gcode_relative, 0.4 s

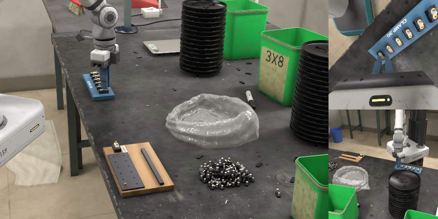R 309 323 806, 0 0 -100, 1 100 0, 9. Camera 919 -1003 1385, -27 87 -42, 95 31 3

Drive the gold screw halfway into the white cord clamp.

G91 G1 X0.1 Y0.0 Z0.0 A0.3 B0.4 C50.7 S9.7
